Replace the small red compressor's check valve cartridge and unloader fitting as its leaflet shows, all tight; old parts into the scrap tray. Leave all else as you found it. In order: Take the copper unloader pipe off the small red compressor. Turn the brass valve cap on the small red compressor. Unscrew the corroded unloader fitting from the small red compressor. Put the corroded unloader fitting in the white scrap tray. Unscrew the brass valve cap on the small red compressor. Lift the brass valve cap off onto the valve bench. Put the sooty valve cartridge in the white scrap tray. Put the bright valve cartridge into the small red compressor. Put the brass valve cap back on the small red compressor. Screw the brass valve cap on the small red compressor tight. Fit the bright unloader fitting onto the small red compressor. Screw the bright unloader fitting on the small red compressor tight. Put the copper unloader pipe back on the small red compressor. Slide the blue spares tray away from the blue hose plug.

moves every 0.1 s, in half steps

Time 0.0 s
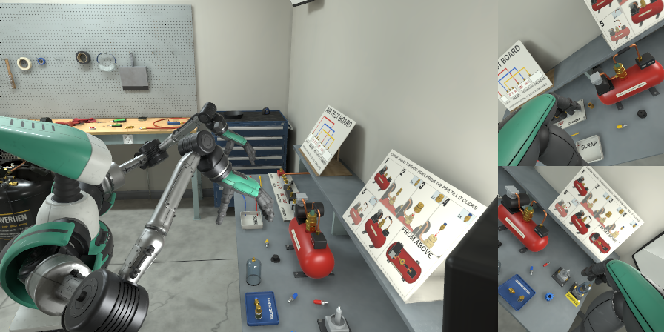C521 R500595413500600500596500528096t515488623i521606624m504606625r487607622l472604602e448594341 L491605527499600500404500471096t515512623i521394624m504394625r487393622l472396602e405604551

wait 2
Li501500500r500511501l500502501
Li502500500m501500500r500542494l502524507
Li502500500m502500500r502563467l506554496
Lr503551448l507561468
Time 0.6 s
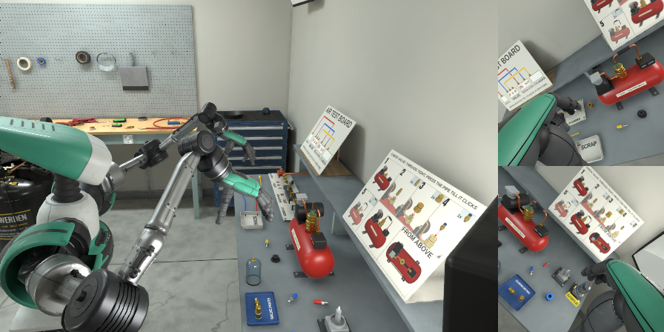C521 R500595413500600500596500528096t515488623i521606624m504606625r487607622l472604602e448594341 L491605527499600500404500471096t515512623i523395624m505394625r488437613l474423609e405604551

Ll505539455
Ll501511465
Ll500499484
Lr500499495l500499494
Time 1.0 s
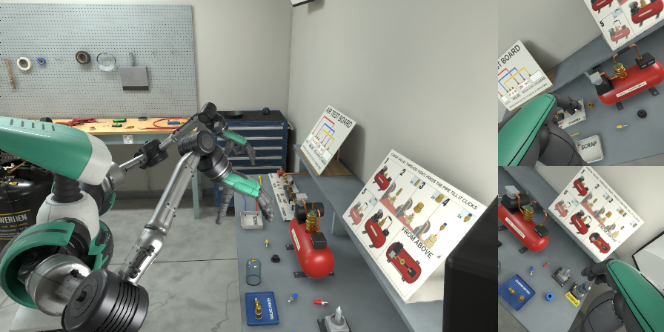C521 R500595413500600500596500528096t515488623i521606624m504606625r487607622l472604602e448594341 L491605527499600500404500471096t515512623i523394624m506394625r490461571l478461563e405604551

hold
Ri501500500r500489501l500498501
Ri502500500m501500500r500458494l502476507
Ri502500500m502500500r502437467l506446496
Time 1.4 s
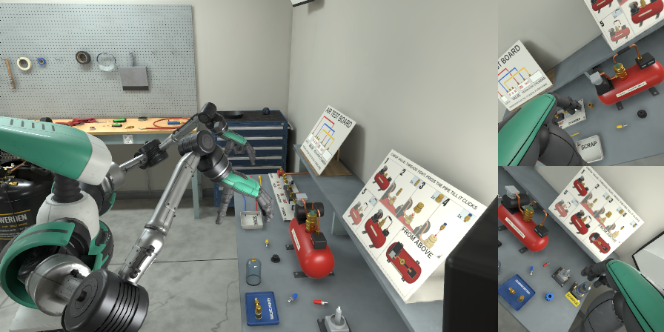C521 R500595413500600500596500528096t515488623i522605624m504606625r487590622l472598605e448594341 L491605527499600500404500471096t515512623i523394624m506394625r490460566l478461560e405604551

Rm502500500r503449447l507439468
Rr502477457l505461455
Rl501489465
Rr500500496l500500486
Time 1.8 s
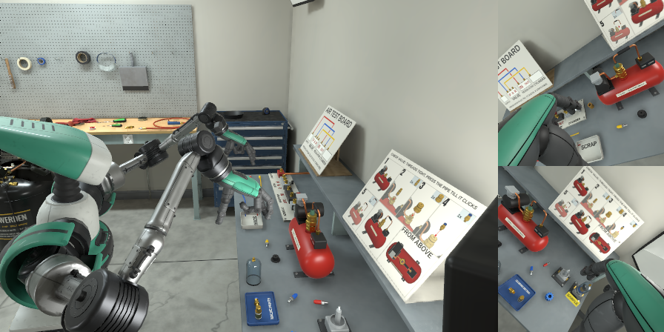C521 R500595413500600500596500528096t515488623i523606624m506606625r490540571l479538566e448594341 L491605527499600500404500471096t515512623i523394624m506394625r490460566l478461560e405604551

Rr500500498l501500497
R497492499r500500498l501500498 L497492499e508504494
R496476500r500500498e509496509 L497474499e514504487
R496456500r500500498e514490516 L497456499e521496477
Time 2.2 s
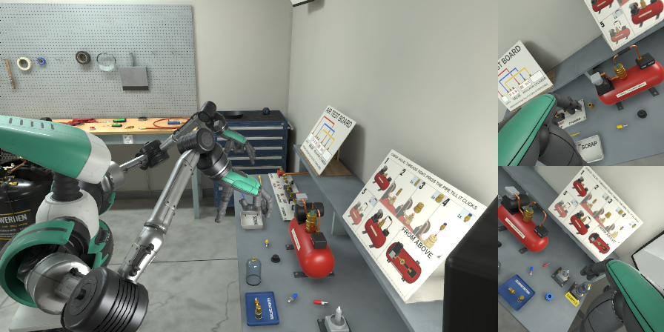C521 R499592413501600500596499528096t515488623i523606624m506606625r490539569l479538562e448593342 L491603526500600500404500472096t515512623i523394624m506394625r490460566l478461560e406604550

R497448499r500500498l500500498e515482519 L497448499e521488473
R500444500501500497500e507468515 L497446499e518480472
R500456500e503470512 L500456500e514482474
R503470501500500500500r500501499l500501499e501474508 L503470501e512488477
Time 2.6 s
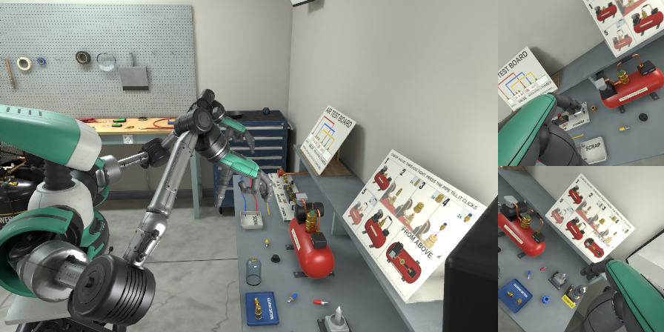C521 R499582413501600501596499528096t515488623i523606624m506606625r490539567l479538560e450589345 L491593526500600500404500471096t515512623i523394624m506394625r490460566l478461560e410601545

Re502484504 L504488500e511500480
Le506506489
R503502501498500501500
hold
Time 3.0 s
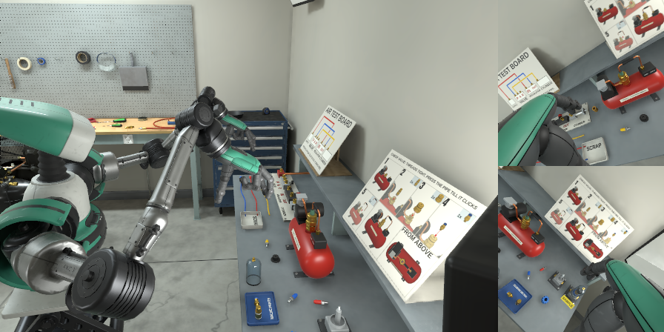C521 R500581413501600500596499528096t515488623i523606624m506606625r490540566l479539559e450587345 L491591526499600500404500471096t515512623i523394624m506394625r490460566l478461560e411601542

hold
hold
R497498499
B503502499
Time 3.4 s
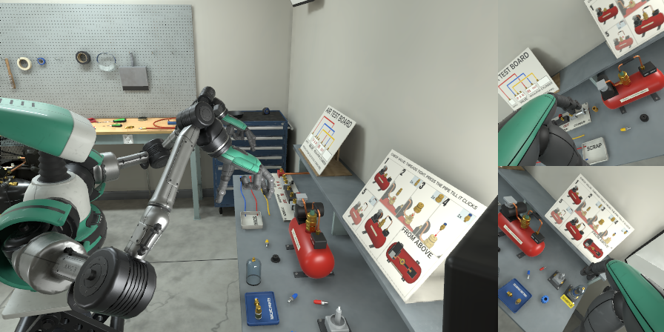C521 R500581413500600500596500528096t515488623i523606624m506606625r490540566l479539559e451586346 L491591527500600500404500471096t515512623i523394624m506394625r490460566l478461560e411601542

L500500500 B507506497
B512510495
B516513494
B521516493
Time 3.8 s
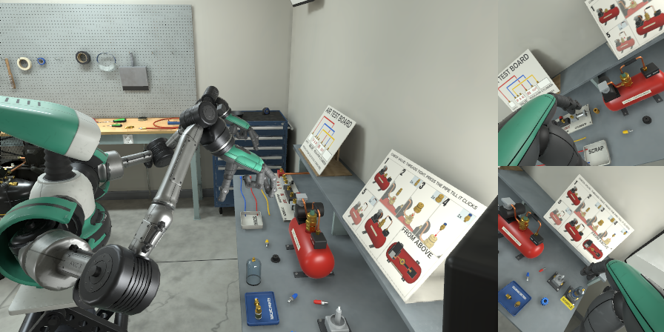C521 R503580416501600500596499527096t515488623i523606624m506606625r490540566l479539559e454587351 L496591530500600500404500473096t515512623i523394624m506394625r490460566l478461560e418601548

B524520491
B528523490
B531525489
B535527488
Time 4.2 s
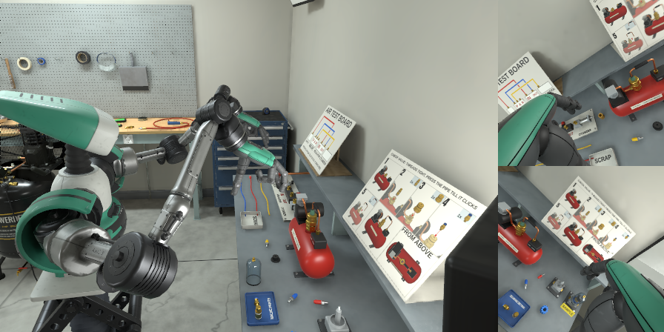C521 R510580423501600500597499524096t515488623i523606624m506606625r490540566l479539559e458586359 L506591537500600500403500475096t515512623i523394624m506394625r490460566l478461560e427601556

B537530486
B540532485
B541534485
B543534484
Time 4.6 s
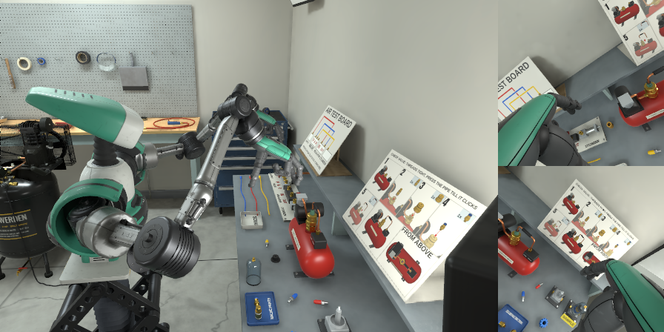C521 R521580434500600500598499520096t515488623i523606624m506606625r490540566l479539559e467586371 L522591548500600500402500479096t515512623i523394624m506394625r490460566l478461560e443601570

B544535484
B545535484
B545536484
B544535484
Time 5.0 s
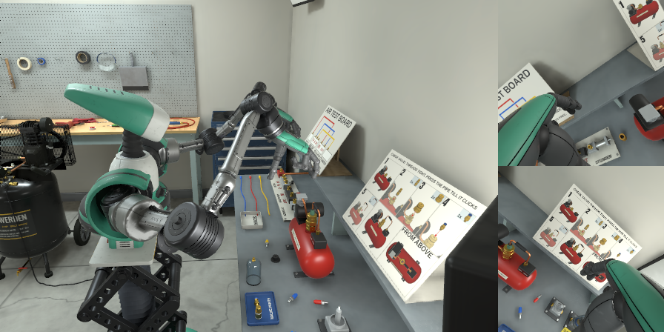C521 R534581446500600500599500516096t515488623i523606624m506606625r490540566l479539559e477586386 L540591560500600500401500484096t515512623i523394624m506394625r490460566l478461560e462601585

B543535484
B541533485
B540532485
B538530486
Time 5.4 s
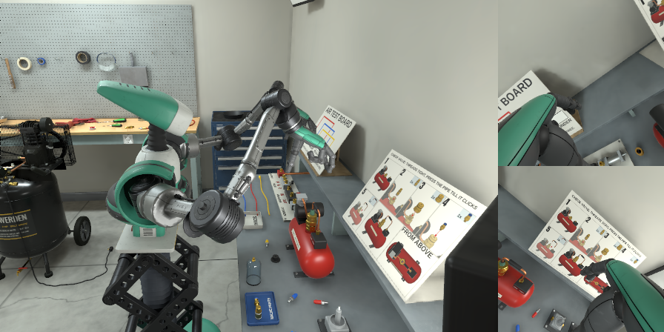C521 R547580457500600500599500512096t515488623i523606624m506606625r490540566l479539559e487586399 L557591571500600500401500488096t515512623i523394624m506394625r490460566l478461560e481601599

B535528487
B532526489
B528523490
B525520491
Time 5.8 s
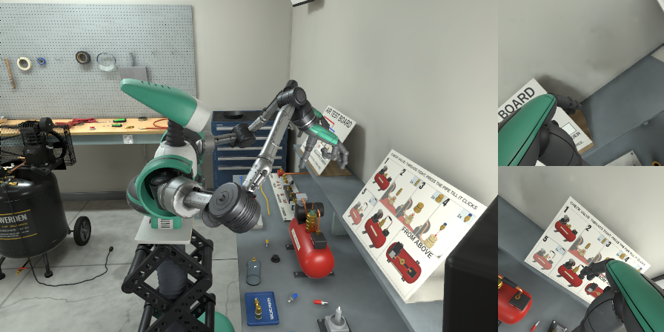C521 R557581465500600500600500508096t515488623i523606624m506606625r490540566l479539559e495586409 L572592578499600500400500491096t515512623i523394624m506394625r490460566l478461560e496601609

B521517492
B517514494
B512510495
B508506497
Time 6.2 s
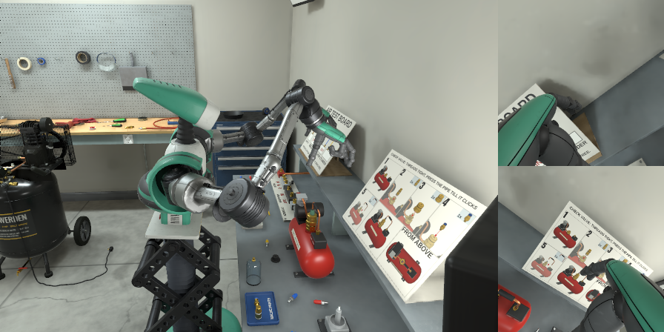C521 R563581469500600500600500507096t515488623i523606624m506606625r490540566l479539559e500586414 L580592582499600500400499493096t515512623i523394624m506394625r490460566l478461560e504601614

hold
hold
hold
R495508494503500501500t500505501i500491501m500494500 L496500491t500495501i501509501m500506500
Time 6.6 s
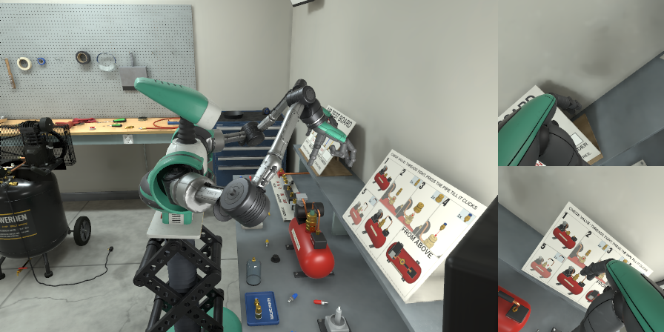C521 R563580469500600500600500506096t515488623i523606624m506606625r490540566l479539559e501586415 L580591582500600500400500493096t515512623i523394624m506394625r490460566l478461560e506601615

R495520489507502501500t500511501i500486501m500489500 L498506486t500489501i501514501m500511500
R492538477514504502500t500511501i501486500m500488500 L495512474t500489501i500514500m500512500
R486552465519506502500t500512500i501489500m500488500 L491512460t500488500i500511500m500512500
R478570453526506504500t500512500i500488500m500488500 L485514443t500488500i500512500m500512500e504500494
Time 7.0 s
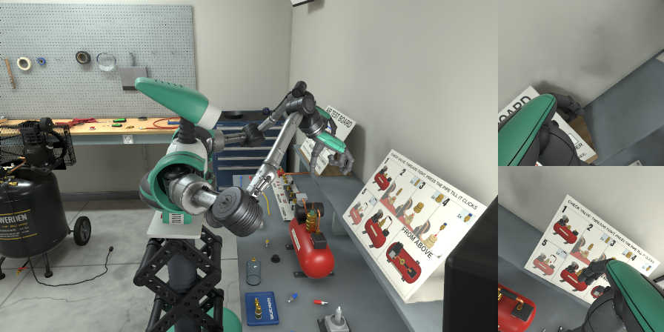C521 R562587466499600508600500504076t515500624i524589625m506593625r490540566l479539559e495591408 L579593577500600500400500493075t515500624i524411625m506407625r490460566l478461560e506602613

R474582444531506506500t500512500i500494500m500488500 L483518433t500488500i500513500m500512500e504494494
R473594440536508506500t500511500i500495500m500489500 L482522427t500487500i500512500m500512500e501490497
R472598438536510506500t500504500i500496500m500495500 L481524425t500489500i500511500m500512500e506492489
R472602438536510506500t500503500m500497500 L481526425t500490500i500505500m500512500
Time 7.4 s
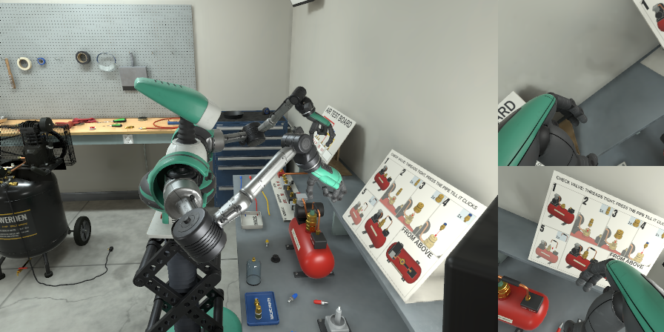C521 R557605455497595530600503499052t515513624i524581625m506580625r490540566l479539559e472598396 L576598563500600501400500493045t515484624i524426625m506423625r490460566l478461560e507601612

R474602437537508505500t500503500m500497500 L483526424t500491500i500504500m500505500e513500475
R474598437537508505500t501516498i499493499m500491498r500500498l500500498 L483526424t500497500i500502500m500504500e513492475
R475592441534508507500t500502500i500499500m500499500r500500499l501500500 L483524424t500497500e512492473
R479580448528508505500t500497500i500501500m500502500r500500501l500500501 L483526424t500497499i500502499m500503499r500500499l500500499
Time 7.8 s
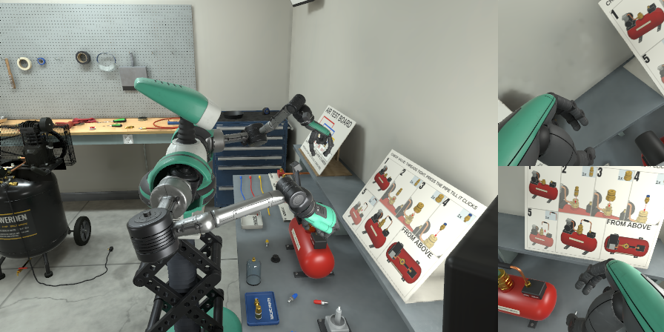C521 R551625443495585553600508495037t516523624i523575625m506574624r490540565l479539558e449595393 L573603547500600501400500493032t515477624i524430625m506430625r490460566l478461560e510600607

R484566459523508503500m500505501r500500501 L483526424t501487497i499507499m500507498r500500497l501500498
R487548471517506503500 L483528424t500498500i500501500m500501500r499500500l500500499
R492532482512504501500 L480526423t500492498i500504499m500504499r500500499l500499499
R496516491 L480524423t499506502i500496501m500496501r500500501l500500501
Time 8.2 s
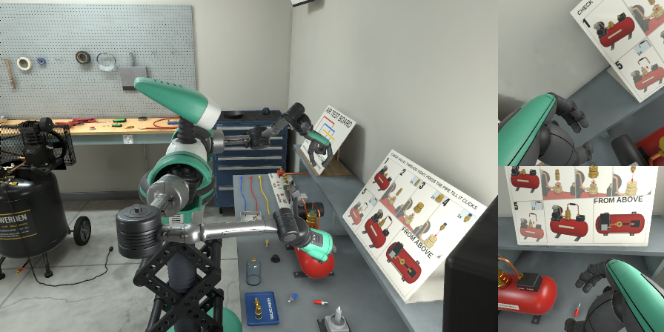C521 R549635437496577564599511492048t515515624i523578625m506578625r490540566l478539560e443593394 L569609532500600500400500493022t515471623i524434625m506434624r490460565l478461559e513601597

L480524423r500500501e512500453
L483524424i500496501e509484461
L483526424e506470464
L484526426499502498500t500501500e504462465
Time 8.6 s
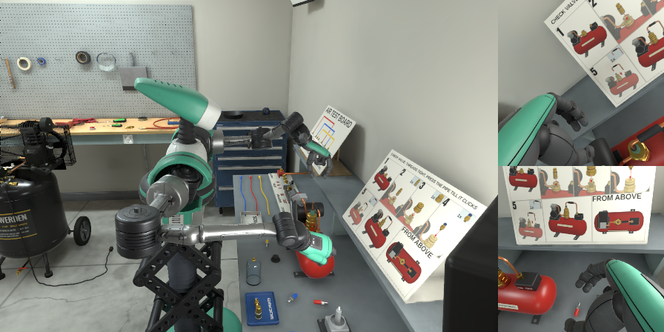C521 R549636437497577564599511492048t515515624i523578625m506578625r490540566l478539560e443593394 L566614516500600501400500493029t515475625i523431626m506431625r490460566l479461560e515599589

L482526427e502462466
L483530433e500462467
L485532439e500476462
L488532449e501494460
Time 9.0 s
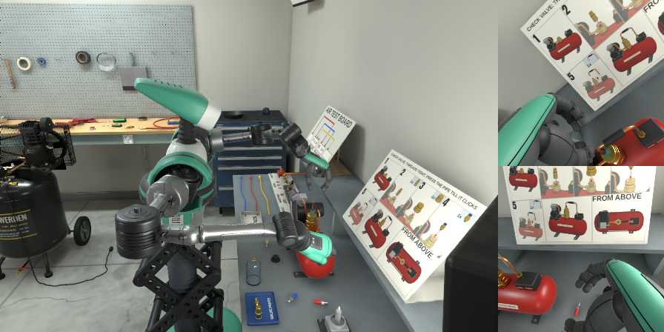C521 R549636437497577564599511492048t515515624i523578625m506578625r490540566l478539560e443593394 L563620502500600500400500494030t515475625i523431625m506430625r490460566l479461560e516592581

L489536457e502510466
L492532468
L494528476
L497518484
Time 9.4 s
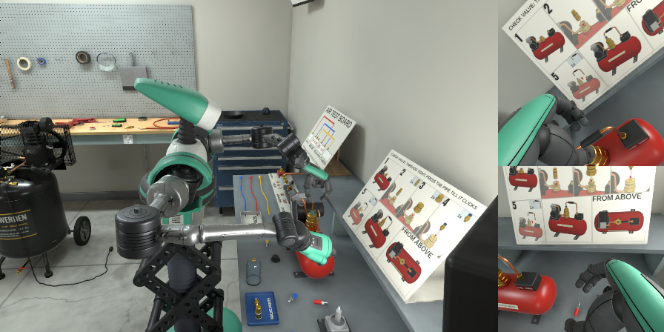C521 R549636437497577564599511492048t515515624i523578625m506578625r490540566l478539560e443593394 L561627494500600500400500494030t515475625i523431625m506430625r490460566l479461560e516594575

L498512490
L498506496
hold
hold
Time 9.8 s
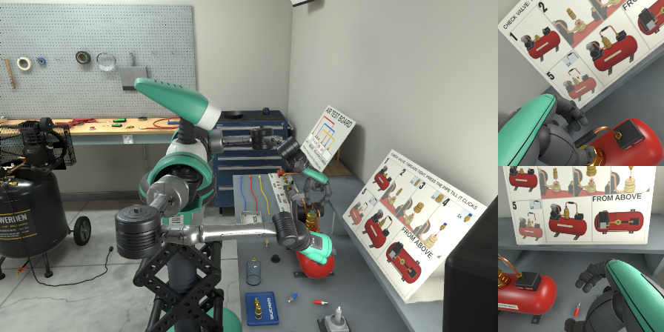C521 R549636437497577564599511492048t515515624i523578625m506578625r490540566l478539560e443593394 L561628494500600500400500494030t515475625i523431625m506430625r490460566l479461560e516595574

hold
hold
hold
R499498503
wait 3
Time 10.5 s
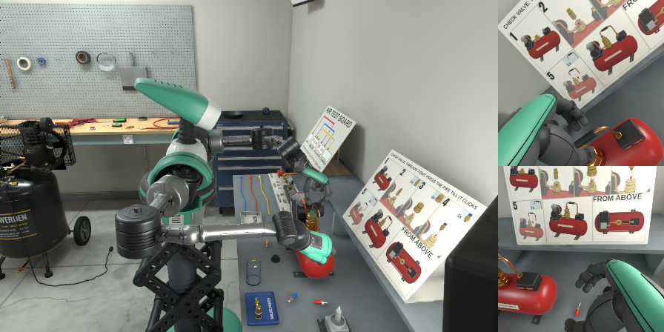C521 R549636437497577564599511492048t515515624i523578625m506578625r490540566l478539560e443593394 L561628494500600500400500494030t515475625i523431625m506430625r490460566l479461560e516595575

L502504505500498500500t500498500i500502500m500501500
L505512511t501487497i500506499m500505499r500500499l500500499
L507520515501498502500t500497500i500502500m500502500r501500500l501500500
L506522513501498502500t501492498i500504499m500503499r500500499
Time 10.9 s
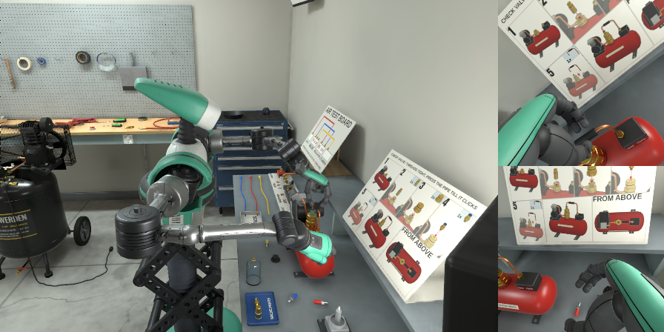C521 R549636437497577564599511492048t515515624i523578625m506578625r490540566l478539560e443593394 L562631496500600501400500493020t515469624i524434625m506434625r490460566l479461559e516596576

L506520508t502481493i499510497m500509496r500500498l500499498
L502516504t500498500i500501500m500501500r499500500l500499500
Lt500496499i500502500m500503500r500500499l500500499
Lt499512503i501494502m500496503r500500502l500500501
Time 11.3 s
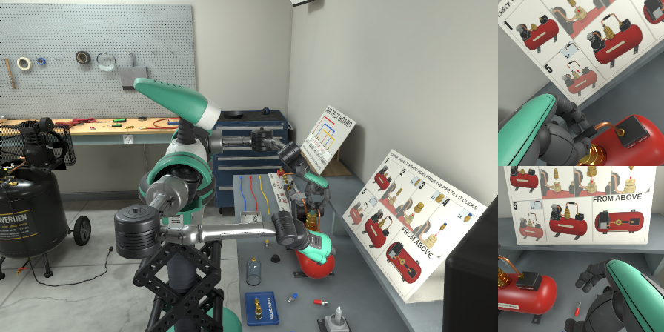C521 R548636437497577564599510492048t515515624i523578625m506578625r490540566l478539560e443593394 L562633496500600501400500493010t515463622i523438624m506438624r490460565l479461558e516597577

Lt499512503i500497501
Lt500508502i500500501m500500501l500500501
Lt500501500i500505500m500504500
Lt500497500m500505500
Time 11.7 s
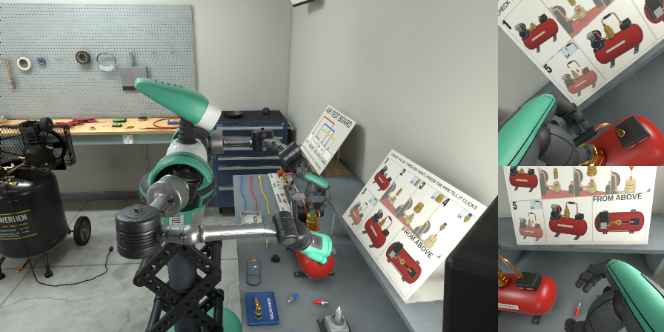C521 R549636437497577564599511492048t515515624i523578625m506578625r490540566l478539560e443593394 L562634496499600501400499493017t515471624i524439625m506439625r490460566l478461559e516598577

Lt500498500i500506500m500505500
Li500505500m500505500
Lt501491497i499504498m500504498r500500499
Lt503473490i498512495m500511494r500500497l501500498
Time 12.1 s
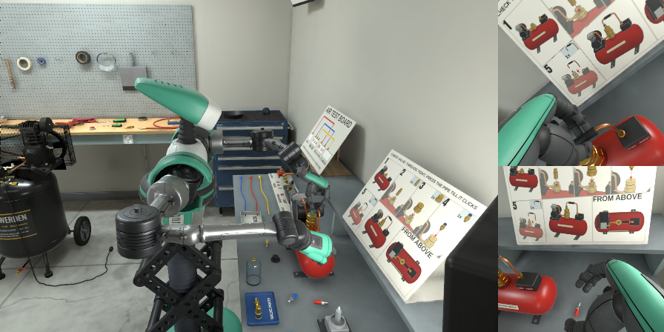C521 R549636437497577564599511492048t515515624i523578625m506578625r490540566l478539560e443593394 L562634497499600501400499492010t515467623i524442625m506442625r490460566l478461559e516597577

Lt505460480i496519491m499518489
L497498499t506460477i496521489m499520488r500500497l501500497
Lt506460477i496523489m498522488r500500497
Lm498522487r500500497l501500498
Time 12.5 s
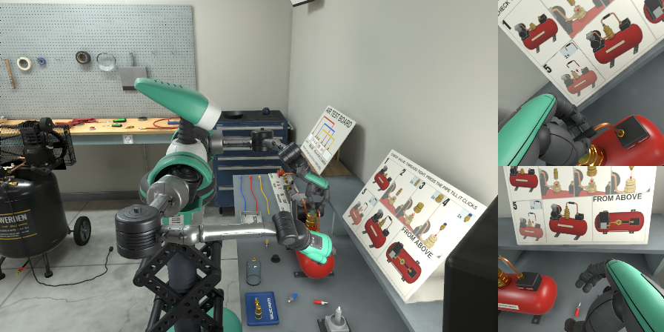C521 R549636437497577564599511492048t515515624i523578625m506578625r490540566l478539560e443593394 L562634496499600501400499493006t515463623i522442625m505442625r490460562l479461556e516598577

Lr500500497l500500498
Lr500500497l500500498
hold
Lr500499497l500499498
hold
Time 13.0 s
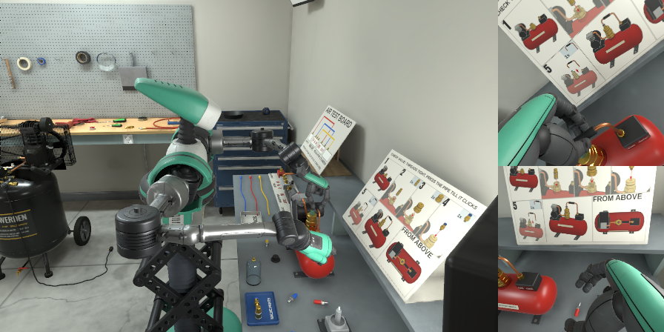C521 R549636437497577564599511492048t515515624i523578625m506578625r490540566l478539560e443593394 L562634496499600501400499493006t515463623i522442625m506442625r490460559l479460553e516598577

hold
L498496501r499499499l500499498
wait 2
L498494501t506461477r500498499
L498490501
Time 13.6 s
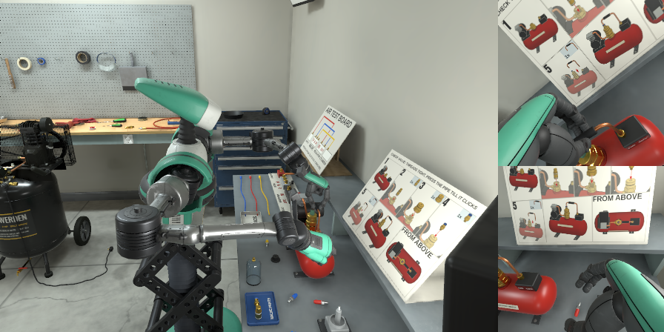C521 R549636437497577564599511492048t515515624i523578625m506578625r490540566l478539560e443593394 L562634496499600501400499493006t515463623i522442625m506442625r490458556l478459551e516597577

L498486501
L498484501
L500488500
L500490500
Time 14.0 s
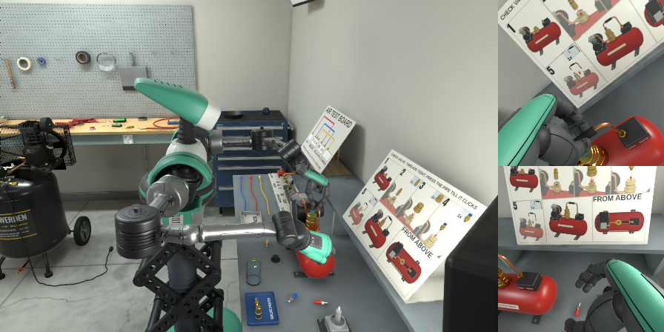C521 R549636437497577564599511492048t515515624i523578625m506578625r490540566l478539560e443593394 L562631496499600500400500493006t515463623i522442625m506442625r490457556l478459551e516596576

hold
hold
hold
hold
L500496500t505464480i497521491m498520489l500499500
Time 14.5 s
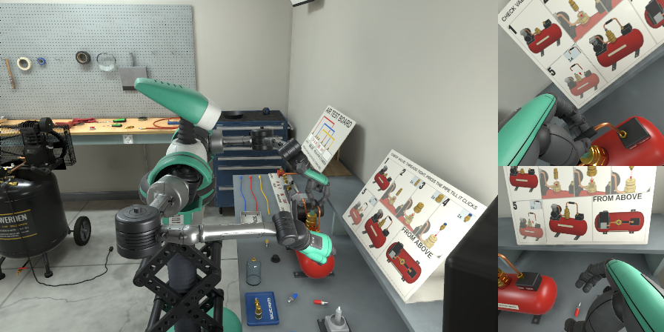C521 R549636437497577564599511492048t515515624i523578625m506578625r490540566l478539560e443593394 L562631496499600501400499493006t515463623i522442625m506442625r490457556l478459551e516596576

L500494500t504470485i498517492m499516491
L500492500t503476490i497512495m498513493
L501492502t503479492i494506498m496512494
Lt504481493
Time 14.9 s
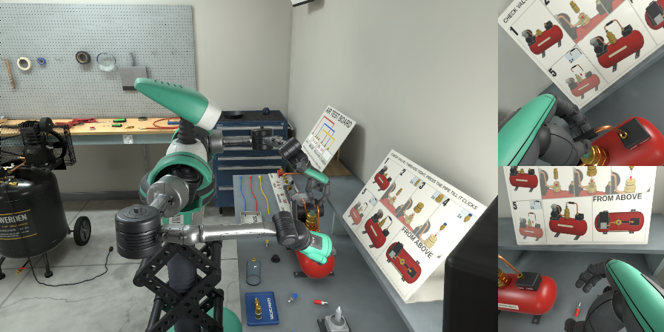C521 R549636437497577564599511492048t515515624i523578625m506578625r490540566l478539560e443593394 L562629496499600501400499493007t514465623i524444625m506442625r490457556l478458551e516596576

Lt503483494i498507497m499509496
Lt502485495m500507497
Lt502486495
Li499507498m500506498
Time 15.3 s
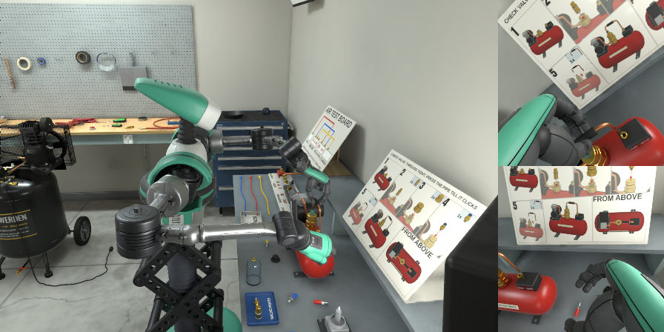C521 R549636437497577564599511492048t515515624i523578625m506578625r490540566l478539560e443593394 L562629496499600501400499493008t515466624i523443625m505443624r490457556l478458551e516596576

R500498504499502503500 L500494500t501487496i499506498
R502496514493506503500 L498488501
R506494528485512505500 L499476503t501488496m500506497
R512490545476520506500 L497466508i499506498m500505497
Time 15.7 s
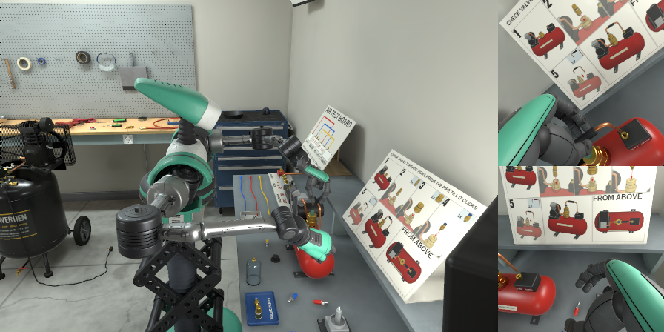C521 R550635440498581559598513486048t515515624i523578625m506578625r490540566l478539560e445593394 L562626497500600501400500492008t516466624i524443625m506443625r490457556l478458551e516594576

R515486561469528510500 L497458521e498474514
R519484575464534512500 L494458540
R523480580459540512500 L492462565m500505498
R526480582457542511500e665566524 L487472587e489476582
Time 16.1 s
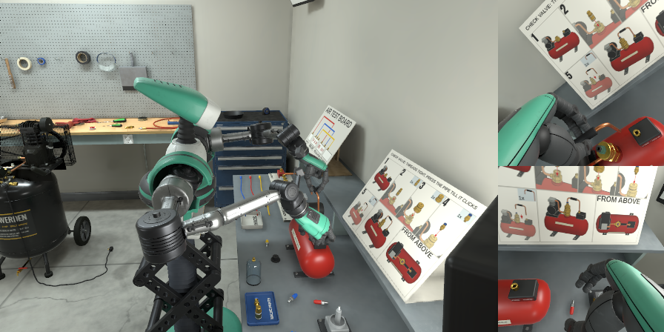C521 R553633452502592540592514463048t515515624i523578625m506578625r490540566l478539560e459597394 L561619504500600501400500492008t516466624i524443625m506443624r490457556l478458551e515591583

R528480582457544511500e690562554 L485476601e478476598
R527480584457544513500 L484478610e474484602
R520486579464542512500 L484484606
R514490569472540511500e625474591 L485490593500502500500
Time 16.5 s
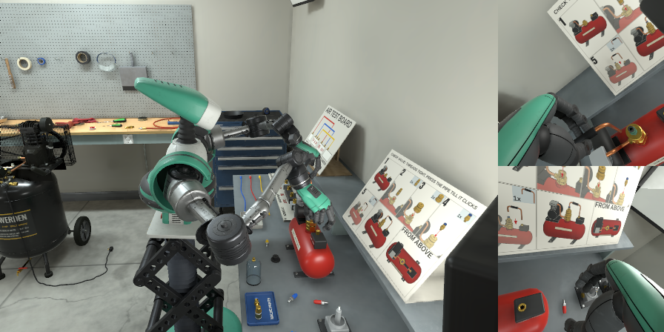C521 R558630467503599514575507434048t515515624i523578625m506578625r490540566l478539560e495607408 L558615525500600500400500492008t516466624i524443625m506443625r490457556l478458551e510588603

R510496555478540510500e583416572 L485496579501504502500
R509496549484548507500e565380576 L484498582503508501500
R508498551489562505500 L485500597502512499500
R508502556493574503500e548392606 L484510610500516500500
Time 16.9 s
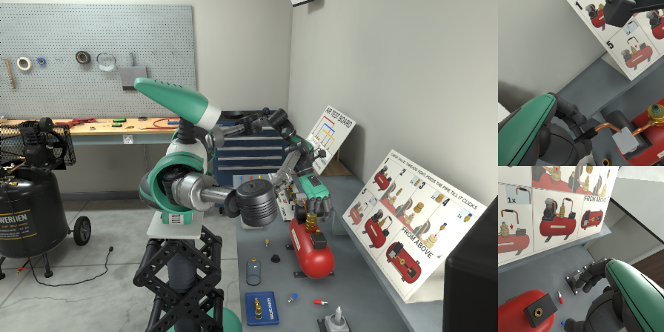C521 R560630478500600502548501412048t515515624i523578625m506578625r490540566l478539560e509588424 L555615542500600501400500498008t516466624i524443625m506443625r490457556l478458551e502591619

R507502558496580502500e537408611 L485512617498520501500
R507502558498584501500e529430612 L482516616501522502500
R504506557500584500500e524454610 L481518614501520502500
R503506556500582500500e515460610 L484516610500520500500
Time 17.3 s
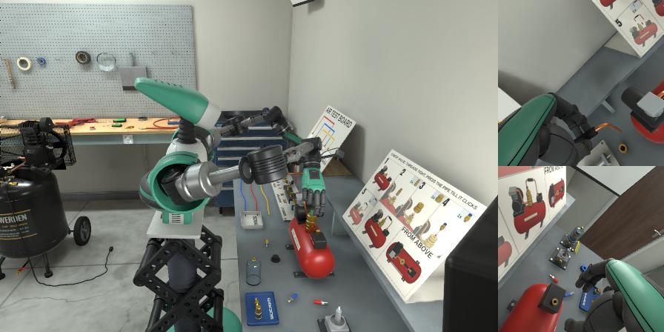C521 R561630490500600500493500400048t515515624i523578625m506578625r490540566l478539560e516573447 L551618565500600500401500512008t516466624i524443625m506443625r490457556l478458551e484596637

R503506556500582500500e510476605 L484518610500522500500
R505506555500578500500e510498590 L483516613500522500500
R506510552500574500500e511514576 L483516613500522500500
R504514542500562500500e509518558 L483514613500522500500
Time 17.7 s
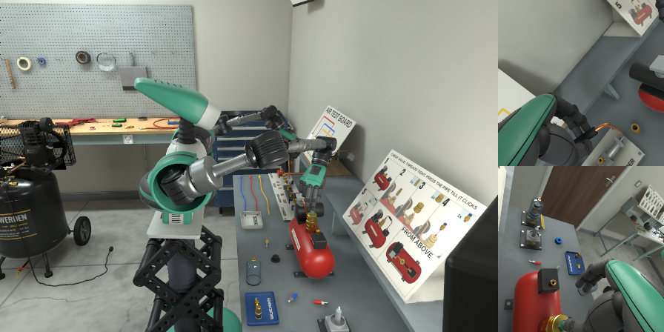C521 R562632501500600500441500419048t515515624i523578625m506578625r490540566l478539560e518571466 L547621588500600500404500527008t516466624i524443625m506443625r490457556l478458551e463599647

R502516530502546499500 L484516610500522500500
R501516517502528499500 L484516604500520500500
R500514509 L487514592500516500500
R499510503500504500500 L488510571501514502500
